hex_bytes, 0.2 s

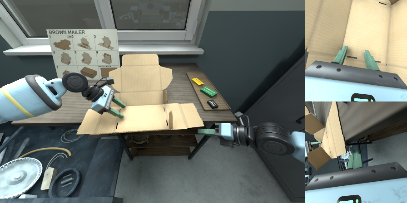R 217 417 227, -65 62 44, 70 72 4, 0. L -145 369 309, 59 80 4, 5 1 -100, 52. Base. Head 0 45. Camera 1147, 0 71 71, 100 0 0

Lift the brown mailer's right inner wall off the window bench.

8E06DD7AB800800800FFF80080080080080080087C800800800800800
